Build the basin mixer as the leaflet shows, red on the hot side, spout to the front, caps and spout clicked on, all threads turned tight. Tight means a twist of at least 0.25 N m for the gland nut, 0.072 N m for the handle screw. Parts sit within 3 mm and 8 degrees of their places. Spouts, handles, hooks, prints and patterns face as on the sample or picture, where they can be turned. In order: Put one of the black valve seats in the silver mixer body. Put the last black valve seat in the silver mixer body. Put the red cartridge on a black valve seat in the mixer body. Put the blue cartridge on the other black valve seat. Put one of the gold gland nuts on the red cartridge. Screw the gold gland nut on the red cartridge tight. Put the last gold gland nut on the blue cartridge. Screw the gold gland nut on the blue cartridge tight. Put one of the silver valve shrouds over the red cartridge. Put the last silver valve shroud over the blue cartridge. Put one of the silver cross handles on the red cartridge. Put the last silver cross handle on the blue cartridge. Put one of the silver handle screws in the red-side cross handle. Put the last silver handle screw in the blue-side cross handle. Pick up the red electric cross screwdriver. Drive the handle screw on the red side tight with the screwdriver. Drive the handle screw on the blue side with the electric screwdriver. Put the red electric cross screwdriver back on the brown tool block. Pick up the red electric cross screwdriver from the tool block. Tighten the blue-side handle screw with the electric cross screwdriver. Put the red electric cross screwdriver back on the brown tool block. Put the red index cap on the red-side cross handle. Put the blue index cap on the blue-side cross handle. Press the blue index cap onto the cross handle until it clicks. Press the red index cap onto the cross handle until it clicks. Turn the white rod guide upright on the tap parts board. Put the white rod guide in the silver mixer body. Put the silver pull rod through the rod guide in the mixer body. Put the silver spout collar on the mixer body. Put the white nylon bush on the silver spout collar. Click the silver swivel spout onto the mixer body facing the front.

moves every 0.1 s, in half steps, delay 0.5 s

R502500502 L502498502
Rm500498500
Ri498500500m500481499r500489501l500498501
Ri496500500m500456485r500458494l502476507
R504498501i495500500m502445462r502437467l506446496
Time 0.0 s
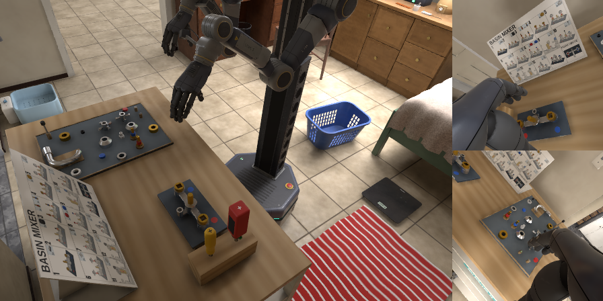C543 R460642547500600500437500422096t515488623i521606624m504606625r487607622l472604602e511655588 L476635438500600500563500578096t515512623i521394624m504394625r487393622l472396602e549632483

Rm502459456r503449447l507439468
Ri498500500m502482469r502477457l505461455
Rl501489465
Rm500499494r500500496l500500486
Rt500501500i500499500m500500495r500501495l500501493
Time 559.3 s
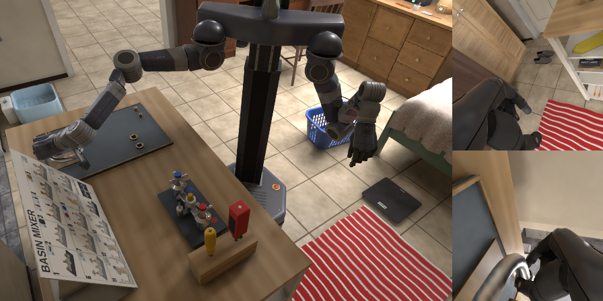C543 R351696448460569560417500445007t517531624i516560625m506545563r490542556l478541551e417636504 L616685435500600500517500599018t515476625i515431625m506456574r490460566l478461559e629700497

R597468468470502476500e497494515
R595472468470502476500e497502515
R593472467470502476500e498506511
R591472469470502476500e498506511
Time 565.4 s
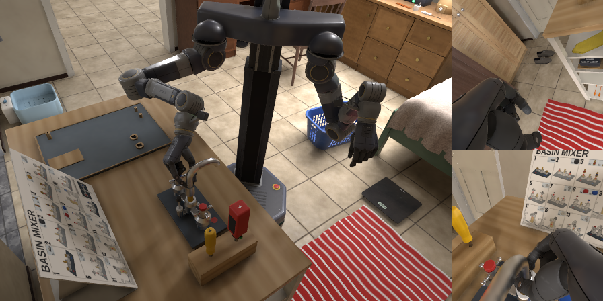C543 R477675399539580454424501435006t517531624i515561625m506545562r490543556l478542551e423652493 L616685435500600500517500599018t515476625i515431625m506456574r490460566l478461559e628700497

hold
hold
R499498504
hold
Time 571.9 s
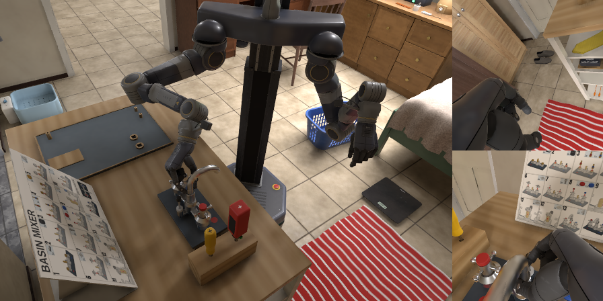C543 R477682399534582454420499440010t518528624i516563625m506545562r490543556l478542551e425655492 L617685435500600500517500599018t515476625i515431625m506456574r490460566l478461559e628700497

Rm500500502r500500504
Rm500500502r500500502l500500502
Rr500500502
Rm500500502r500500502
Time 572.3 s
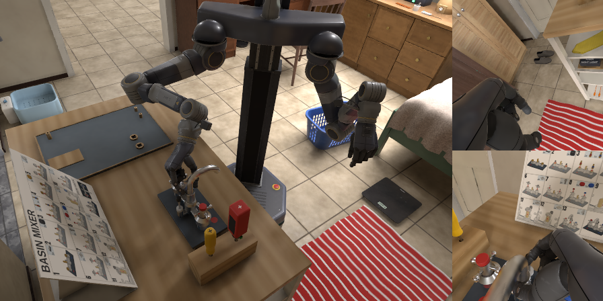C543 R477682399534582454420499439017t516524624i515569625m506544568r490542560l478540554e425655492 L616685435500600500517500599018t515476625i515431625m506456574r490460566l478461559e628700497

Rm500500502r500500502l501500502
R498498502m500500502r500499501
R495488507m500500502r500499501
R491476514e490486510
R486464522m500500501e487478515
R481452527t500496500i500505500e484474520
R480438529t500487500i500513500e484470520
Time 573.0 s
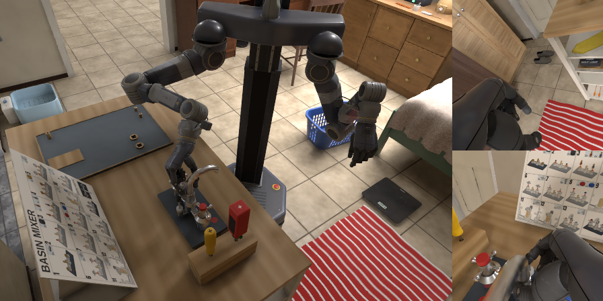C543 R477682399534582454420499439018t515524624i515569625m507544572r490541565l478540558e425655492 L617685435500600500517500599018t515476625i515431625m506456574r490460566l478461559e628700497

R480430529t500486500i500514500e484466520
R483432524e487464515
R486438522e492468510
R491450516e495474505
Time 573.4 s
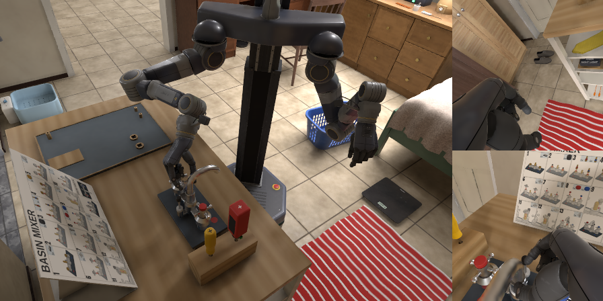C543 R475678401534582454420499439018t515524624i515569625m507544573r490540566l479539560e423652494 L617685435500600500517500599018t515476625i515431625m506456574r490460566l478461559e628700497

R492462512e495482505
R495480507e498490502
R498492502
hold
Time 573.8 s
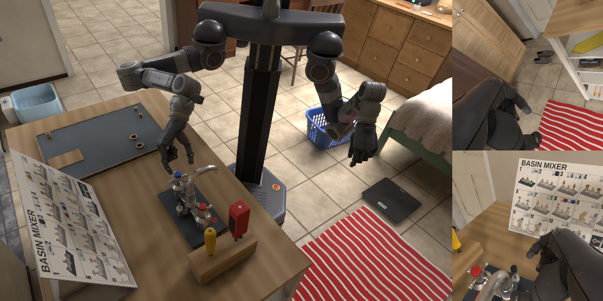C543 R471662407534582453420499439038t515510624i515584625m507544574r490540566l479539560e419643499 L616685435500600500517500599018t515476625i515431625m506456574r490460566l478461559e628700497

R500500502
hold
hold
hold
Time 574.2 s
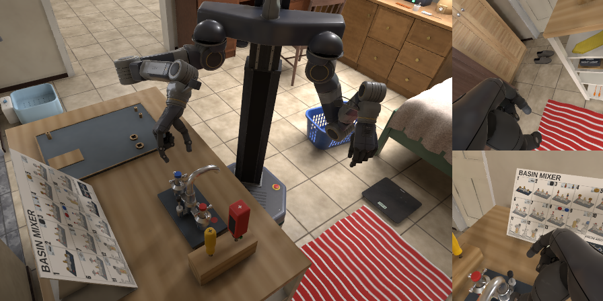C543 R469656409534582454420499439040t515509624i515584625m507544574r490540566l479539560e419640500 L616685435500600500517500599018t515476625i515431625m506456574r490460566l478461559e628700497

hold
hold
hold
hold
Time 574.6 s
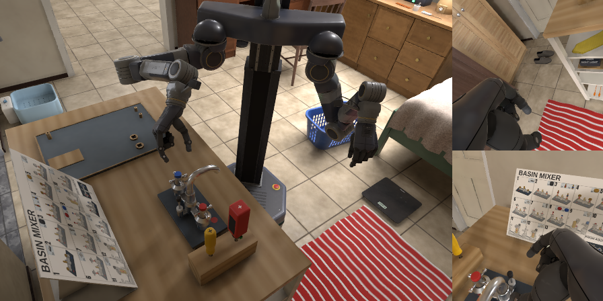C543 R469656409534582454420499439040t515509624i515584625m507544574r490540566l479539560e419641500 L616685435500600500517500599018t515476625i515431625m506456574r490460566l478461559e628700497

hold
hold
hold
hold
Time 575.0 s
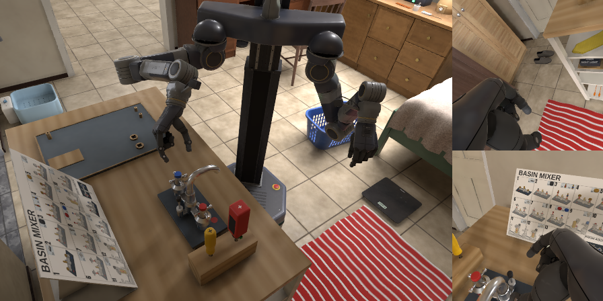C543 R469656409534582454420499439040t515509624i515584625m507544574r490540566l479539560e419641500 L616685435500600500517500599018t515476625i515431625m506456574r490460566l478461559e628700497

done
